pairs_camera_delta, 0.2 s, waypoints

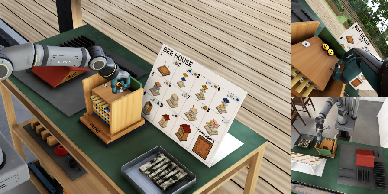R -86 -19 1590, 2 82 57, 76 -38 52, 7, tips 15 25 91, 16 50 92, 6 38 53. Base. Camera 1131, 1 -80 -60

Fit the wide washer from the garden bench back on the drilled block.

position x=+2 y=+10 z=+1 rotation rx=-0.1 ry=+0.0 rz=+0.0 grip=-7 thumb thumb_x=+0 thumb_y=+5 thumb_z=-2 index index_x=+1 index_y=-5 index_z=-2 middle middle_x=+0 middle_y=+0 middle_z=+0 | base forward=+0 left=+0 turn_left=+0.0
